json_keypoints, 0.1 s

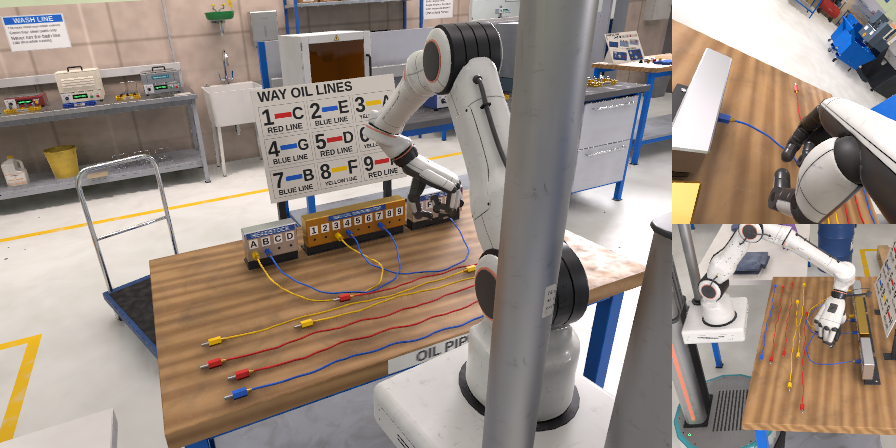R 583 -266 77, 0 1 -100, -51 -86 -1, 2, tips 24 50 155, 25 85 157, 9 61 105, -14 57 94, -30 56 85. Base. Camera -311 472 590, 82 -41 -41, -47 -88 -6
{"arm": {"points": [582.5, -267.3, 197.2, 588.4, -256.8, 77.3, 577.2, -275.6, 77.1], "thumb": [24.4, 49.8, 155.0], "index": [25.3, 84.5, 157.0], "middle": [8.9, 61.4, 105.2], "ring": [-14.0, 57.4, 93.7], "little": [-30.1, 55.5, 84.5]}, "base": [0.0, 0.0, 0.000]}

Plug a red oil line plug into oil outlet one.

{"arm": {"points": [562.8, -303.2, 194.8, 569.9, -294.4, 74.8, 555.6, -311.2, 74.7], "thumb": [24.4, 49.4, 154.5], "index": [25.3, 84.3, 156.8], "middle": [8.7, 62.0, 105.2], "little": [-30.5, 55.8, 84.5]}}
